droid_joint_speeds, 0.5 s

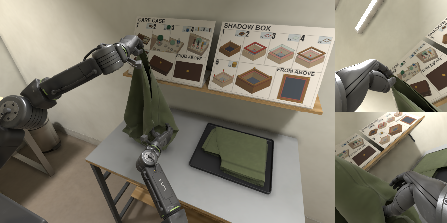R joints 46 42 -47 112 -7 -55 150, 646 -154 200, 76 64 -9, 64 -77 -1, 54, tips 12 6 105, 17 73 105, 4 73 106, -10 73 102, -23 75 92. L joints 131 -15 -102 34 58 -64 65, 676 -78 532, 73 10 -67, -66 -9 -74, 0, tips 18 -45 99, 18 -54 106, 3 -46 104, -11 -44 102, -23 -46 92. Torso joints 618. Base. Camera 71 -469 782, 72 34 -60, 40 -91 -3

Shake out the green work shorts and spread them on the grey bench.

[0.00, 0.00, 0.00, 0.00, 0.00, 0.00, 0.00, 0.32, 0.000, 0.000, 0.000, 0.000, 0.000, 0.000, 0.000, 0.000, 0.000, 0.000, 0.000, 0.000, 0.000, 0.000, 0.000, 0.01, 0.26, -0.04, 0.48, -0.08, -0.08, 0.24, 1.00, 0.000, 0.000, 0.000, 0.000, 0.000, 0.000, 0.000, 0.000, 0.000, 0.000, 0.000, 0.000, 0.000, 0.000, 0.000, 0.000, 0.000, 0.000, 0.000]
